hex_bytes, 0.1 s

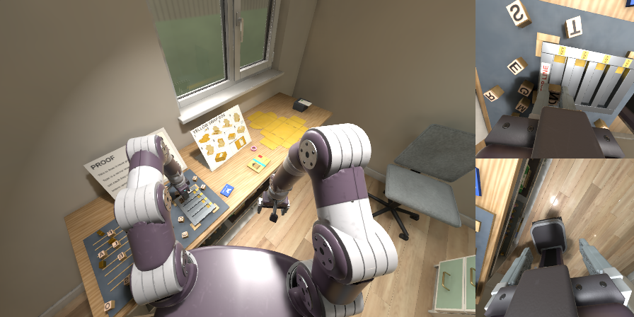R 147 678 298, 0 100 0, 100 0 -8, 94. L -292 790 436, 0 100 -1, 71 0 -70, 24. Base. Camera 856, 0 74 67, 100 0 0

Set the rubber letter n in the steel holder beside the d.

8008008008008008000007FC80381B800800800DFA800800800
